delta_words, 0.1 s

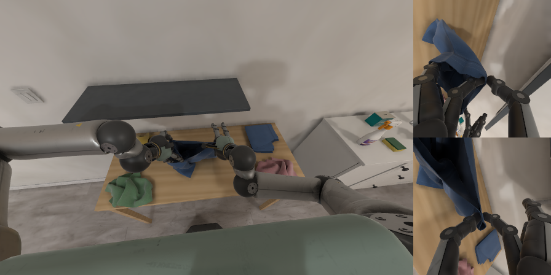R 41 510 364, -27 66 70, 13 -70 70, 0, tips 0 -10 146, 23 78 145, 0 6 148, -23 87 142. L -153 481 344, 14 69 71, -27 -66 70, 0, tips 0 16 145, 23 -78 145, 0 0 145, -23 -87 142. Base. Head -6 52. Camera 804, 0 79 61, 100 0 0

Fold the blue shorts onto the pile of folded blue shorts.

R right 8 up 20 near 1 ccw 2 tipright 3t500529482i500501500m500458469r500502499 L left 1 up 6 near 3 cw 2 tipleft 1t500475487i500500500m500532476r500498498 E500499
